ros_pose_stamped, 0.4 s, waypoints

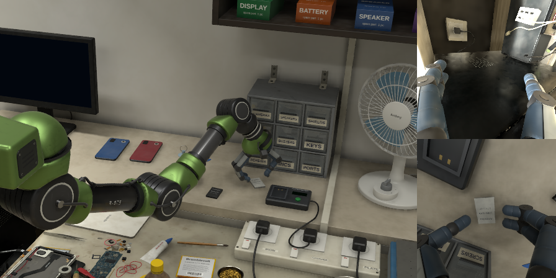R 734 -543 826, 2 -5 -100, -53 85 -5, 47, tips 0 -33 130, 12 32 132, -12 32 132. L 486 220 692, 84 0 -54, -54 0 -84, 126, tips 0 75 145, 12 -74 147, -12 -74 147. Camera -824 -802 1674, 88 23 -42, 27 -96 3
right_pose: {position: {x: 0.7344, y: -0.5434, z: 0.8262}, orientation: {x: -0.274, y: 0.962, z: -0.026, w: 0.004}}
right_gripper: {position: 0.0471}
right_thumb: {thumb_x: 0.0000, thumb_y: -0.0326, thumb_z: 0.1301}
right_index: {index_x: 0.0115, index_y: 0.0317, index_z: 0.1318}
right_middle: {middle_x: -0.0115, middle_y: 0.0316, middle_z: 0.1315}
left_pose: {position: {x: 0.4855, y: 0.2201, z: 0.6916}, orientation: {x: -0.621, y: 0.621, z: -0.338, w: 0.339}}
left_gripper: {position: 0.1261}
left_thumb: {thumb_x: 0.0000, thumb_y: 0.0752, thumb_z: 0.1454}
left_index: {index_x: 0.0115, index_y: -0.0741, index_z: 0.1465}
left_middle: {middle_x: -0.0115, middle_y: -0.0741, middle_z: 0.1465}

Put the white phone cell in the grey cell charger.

right_pose: {position: {x: 0.7363, y: -0.5429, z: 0.8122}, orientation: {x: -0.271, y: 0.962, z: -0.026, w: 0.005}}
right_gripper: {position: 0.0366}
right_thumb: {thumb_x: 0.0000, thumb_y: -0.0263, thumb_z: 0.1285}
right_index: {index_x: 0.0115, index_y: 0.0261, index_z: 0.1300}
right_middle: {middle_x: -0.0115, middle_y: 0.0269, middle_z: 0.1297}
left_pose: {position: {x: 0.4852, y: 0.2205, z: 0.6920}, orientation: {x: -0.621, y: 0.621, z: -0.338, w: 0.339}}
